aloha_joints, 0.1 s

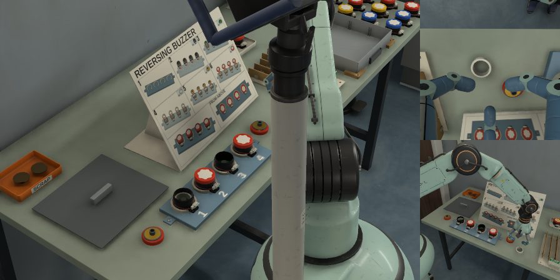R joints 54 53 77 6 48 -119, 344 -494 883, 0 1 -100, 49 87 1, 47, tips 0 -31 133, 28 16 133, -28 16 133. Torso joints 312. Base. Camera -401 899 1996, 46 -63 -62, -81 -59 1
[0.947, 0.920, 1.344, 0.098, 0.838, -2.070, 0.33, 0.000, -0.031, 0.133, 0.028, 0.016, 0.133, -0.028, 0.016, 0.133, 0.312, 0.000, 0.000, 0.000]

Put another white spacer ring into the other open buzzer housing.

[0.959, 0.975, 1.281, 0.095, 0.839, -2.079, 0.33, 0.000, -0.031, 0.133, 0.027, 0.016, 0.133, -0.028, 0.016, 0.133, 0.312, 0.000, 0.000, 0.000]
